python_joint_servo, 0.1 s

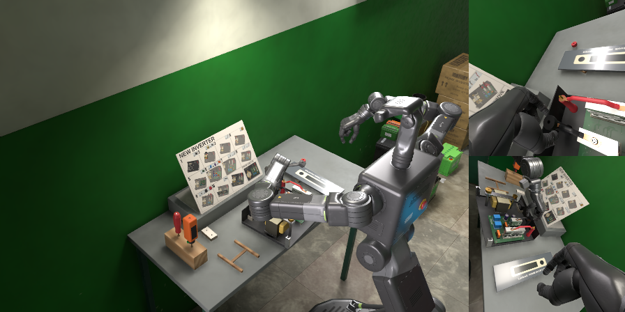R joints 129 85 -119 122 104 -60 -9, 369 -299 272, 0 0 -100, 71 71 0, 7, tips 15 31 124, 15 62 125, 6 43 74, -10 40 66, -21 39 60. L joints 76 28 -88 94 57 -54 35, 516 16 112, 0 -1 -100, -79 61 0, 18, tips 15 -24 124, 16 -70 125, 6 -43 73, -10 -40 66, -21 -39 59. Torso joints 366. Base. Camera -477 1252 1375, 59 -57 -57, -70 -71 -1
right.servo_j([2.258, 1.477, -2.075, 2.134, 1.811, -1.052, -0.157])
right.gripper.move(0.007)
right.move_thumb(0.015, 0.031, 0.124)
right.move_index(0.015, 0.062, 0.125)
right.move_middle(0.006, 0.043, 0.074)
right.move_ring(-0.010, 0.040, 0.066)
right.move_little(-0.021, 0.039, 0.060)
left.servo_j([1.324, 0.494, -1.538, 1.634, 0.994, -0.935, 0.612])
left.gripper.move(0.018)
left.move_thumb(0.015, -0.024, 0.124)
left.move_index(0.016, -0.070, 0.125)
left.move_middle(0.006, -0.043, 0.073)
left.move_ring(-0.010, -0.040, 0.066)
left.move_little(-0.021, -0.039, 0.059)
torso.move(0.366)
base.move(0.000, 0.000, 0.000)

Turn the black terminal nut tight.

right.move_index(0.015, 0.063, 0.125)
right.move_middle(0.006, 0.044, 0.074)
right.move_ring(-0.010, 0.041, 0.065)
left.servo_j([1.323, 0.488, -1.538, 1.637, 0.972, -0.955, 0.650])
left.move_index(0.015, -0.069, 0.125)
left.move_middle(0.006, -0.043, 0.074)
left.move_little(-0.022, -0.040, 0.059)
